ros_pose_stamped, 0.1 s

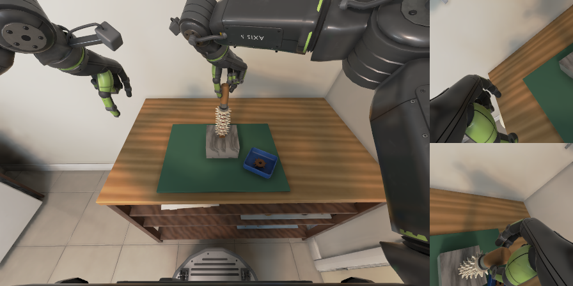R 556 -31 1081, 0 -1 -100, 74 -67 1, 32, tips 14 22 124, 24 70 125, 6 69 125, -10 40 59, -22 41 53. L 455 241 1108, -1 1 -100, -100 0 1, 47, tips 15 -4 123, 15 -89 124, 6 -44 74, -10 -41 66, -22 -39 60. Base. Head 0 49. Camera 101 2 1349, 66 0 -75, 0 -100 0
right_pose: {position: {x: 0.5564, y: -0.0310, z: 1.0814}, orientation: {x: 0.914, y: 0.406, z: 0.000, w: 0.003}}
right_gripper: {position: 0.0321}
right_thumb: {thumb_x: 0.0140, thumb_y: 0.0225, thumb_z: 0.1244}
right_index: {index_x: 0.0237, index_y: 0.0704, index_z: 0.1253}
right_middle: {middle_x: 0.0064, middle_y: 0.0687, middle_z: 0.1249}
right_ring: {ring_x: -0.0096, ring_y: 0.0402, ring_z: 0.0587}
right_little: {little_x: -0.0217, little_y: 0.0411, little_z: 0.0533}
left_pose: {position: {x: 0.4549, y: 0.2406, z: 1.1082}, orientation: {x: -0.707, y: 0.707, z: 0.005, w: 0.001}}
left_gripper: {position: 0.0470}
left_thumb: {thumb_x: 0.0151, thumb_y: -0.0044, thumb_z: 0.1233}
left_index: {index_x: 0.0150, index_y: -0.0890, index_z: 0.1241}
left_middle: {middle_x: 0.0063, middle_y: -0.0438, middle_z: 0.0740}
left_ring: {ring_x: -0.0101, ring_y: -0.0408, ring_z: 0.0656}
left_little: {little_x: -0.0215, little_y: -0.0387, little_z: 0.0597}
base: {forward: 0.0000, left: 0.0000, turn_left: 0.000}
head: {pan: -0.002, tilt: 0.849}

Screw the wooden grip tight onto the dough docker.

right_pose: {position: {x: 0.5564, y: -0.0300, z: 1.0804}, orientation: {x: 0.791, y: 0.611, z: 0.002, w: 0.000}}
right_gripper: {position: 0.0332}
right_thumb: {thumb_x: 0.0141, thumb_y: 0.0219, thumb_z: 0.1244}
right_index: {index_x: 0.0237, index_y: 0.0710, index_z: 0.1253}
right_middle: {middle_x: 0.0065, middle_y: 0.0707, middle_z: 0.1249}
right_ring: {ring_x: -0.0096, ring_y: 0.0402, ring_z: 0.0597}
right_little: {little_x: -0.0217, little_y: 0.0401, little_z: 0.0543}
left_pose: {position: {x: 0.4547, y: 0.2409, z: 1.1080}, orientation: {x: -0.707, y: 0.707, z: 0.006, w: 0.001}}
left_gripper: {position: 0.0467}
left_thumb: {thumb_x: 0.0152, thumb_y: -0.0043, thumb_z: 0.1233}
left_middle: {middle_x: 0.0063, middle_y: -0.0439, middle_z: 0.0736}
left_ring: {ring_x: -0.0101, ring_y: -0.0408, ring_z: 0.0657}
left_little: {little_x: -0.0213, little_y: -0.0387, little_z: 0.0597}
base: {forward: -0.0001, left: -0.0001, turn_left: 0.000}
head: {pan: 0.000, tilt: 0.847}
